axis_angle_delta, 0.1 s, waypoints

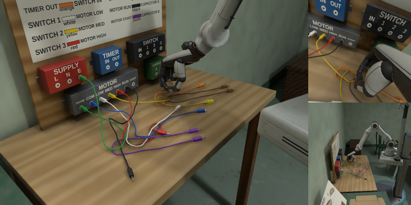R 641 183 34, -5 28 -96, 97 23 1, 0, tips 25 56 155, 27 72 157, 9 64 89, -14 61 79, -31 60 71. Base. Camera -189 637 497, 79 -37 -48, -44 -90 -4

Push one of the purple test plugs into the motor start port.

position: -3.4 -2.4 -0.1; rotation: -0.01 0.17 0.99 4.6; gripper: 0.1; thumb: 0.3 2.1 -1.2; index: 0.5 -2.0 -1.4; middle: 0.0 0.0 0.0; ring: 0.0 -0.1 0.1; little: 0.1 -0.1 0.1
base: 0.0 0.0 0.0
